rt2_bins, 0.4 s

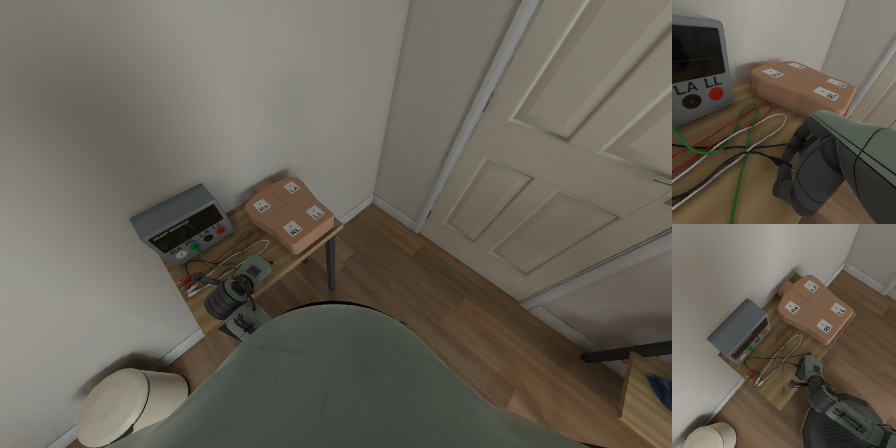R 427 287 25, 14 38 -91, 87 -48 -7, 0, tips 22 45 128, 25 67 130, 8 54 76, -13 52 67. Base. Camera 104 -2 749, 60 -2 -80, -3 -100 0

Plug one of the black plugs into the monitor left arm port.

0 120 141 123 143 128 47 255 128 128 128 128 128 128 128 128 128 128 128 128 128 128 128
